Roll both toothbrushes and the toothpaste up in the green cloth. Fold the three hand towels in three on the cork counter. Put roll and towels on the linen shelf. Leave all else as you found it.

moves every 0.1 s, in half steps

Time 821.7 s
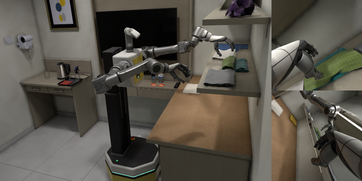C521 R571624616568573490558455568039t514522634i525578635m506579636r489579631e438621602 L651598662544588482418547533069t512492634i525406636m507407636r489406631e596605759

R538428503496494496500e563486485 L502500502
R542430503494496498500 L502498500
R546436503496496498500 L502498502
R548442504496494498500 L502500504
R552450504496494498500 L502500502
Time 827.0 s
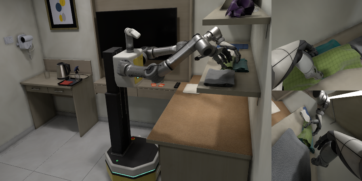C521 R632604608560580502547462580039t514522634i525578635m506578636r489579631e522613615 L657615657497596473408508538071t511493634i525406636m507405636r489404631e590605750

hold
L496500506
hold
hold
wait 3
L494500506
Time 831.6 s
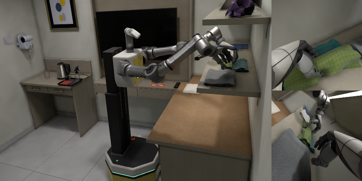C521 R632604608560580502547462580039t514522634i525578635m506578636r489579631e522613615 L657615658497596473408507538040t512488634i525432636m507432636r489432632e590605750

L496500504t502482498
Lt502482498
Lt502482498
Lt502482498
Lt502482498
Lt502482498
Lt502482498
Lt502482498
Lt502482498
Lt502482498
Lt502482498
Lt502482498
Lt502482498
Lt502482498
Lt502482498
Lt502482498
Lt502482498
Lt502482498
Lt502482498
Lt502482498
Lt502482498
Lt502482498
Lt502482498
Lt502482498
Lt502482498
Lt502482498
Lt502482498
Lt502482498
Lt502482498
Lt502482498
Lt502482498
Lt502482498
Lt502482498
Lt502482498
Lt502482498
Lt502482498
Lt502482498
Lt502482498
Lt502482498
Lt502482498
Lt502482498
Lt502482498
Lt502482498
Lt502482498
Lt502482498
Lt502482498
Lt502482498
Lt502482498
Lt502482498
Lt502482498
Lt502482498
Lt502482498
Lt502482498
Lt502482498
Lt502482498
Lt502482498
Lt502482498
Lt502482498
Lt502482498
Lt502482498
Lt502482498
Lt502482498
Lt502482498
Lt502482498
Lt502482498
Lt502482498
Lt502482498
Lt502482498
Lt502482498
Lt502482498
Lt502482498
Lt502482498
Lt502482498
Lt502482498
Lt502482498
Lt502482498
Lt502482498
Lt502482498
Lt502482498
Lt502482498
Lt502482498
Lt502482498
Lt502482498
Lt502482498
Lt502482498
Lt502482498
L496496504t502482498
L496494504498500498500t502482498
L496490504498500494500t502482498
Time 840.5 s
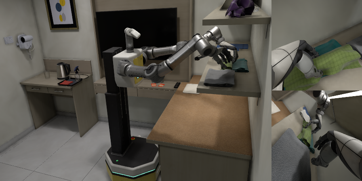C521 R632604608560580502547462580039t514522634i525578635m506578636r489579631e522613615 L657615658497596473408507538040t512488634i525432636m507432636r489432632e590605750

L496486506497500492500t502482498
L494484506495500492500t502482498
L494484506495500492500t502482498r500503499
L494484504495500492500t502482498
L494480504495500490500t502482498
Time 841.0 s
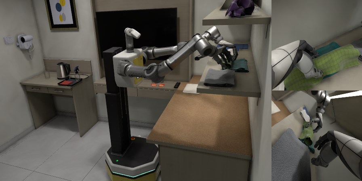C521 R632604608560580502547462580039t514522634i525578635m506578636r489579631e522613615 L657611658504595470408515537040t512488634i526432636m507431636r489431632e593607753

L494480506495500488500t502482498
L494480506495500486500t502482498
L492482507495500486500t502482498
L492484505495500488500t502482498
L494488506495500492500t502482498
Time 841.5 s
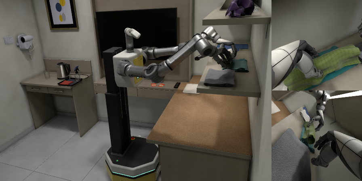C521 R632604608560580502547462580039t514522634i525578635m506578636r489579631e522613615 L656607658514593467411527536040t512488634i526432636m507431636r489431632e596609758

L496492504498500494500t502482498e502498504
Lt502482498
Lt502482498
Lt502482498
Lt502482498
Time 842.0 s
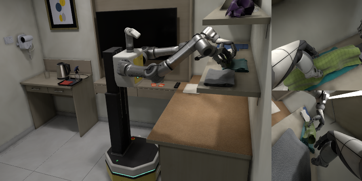C521 R632604608560580502547462580039t514522634i525578635m506579636r489579631e521613615 L656606658517592466411529536040t512488634i526432636m507431636r489431632e596609759

Lt502482498
Lt502482498
L498496504t502482498
Lt502482498
Lt502482498
Lt502482498
Lt502482498
Lt502482498
Lt502482498
Lt502482498
Lt502482498
Lt502482498
Lt502482498
Lt502482498
Lt502482498
Lt502482498
L494498506498500498500t502482498
L491500509498500494500t502482498
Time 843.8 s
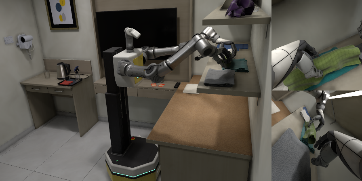C521 R632604608560580502547462580039t514522634i525578635m506578636r489579631e521613615 L656606658517592465412530536040t512488634i526432636m507431636r489431632e596609759

L489502511495500492500t502482498
L487502511495500492500t502482498
L485502511495500492500t502482498
L485504511497500492500t502482498
L487504511498502494500t502482498
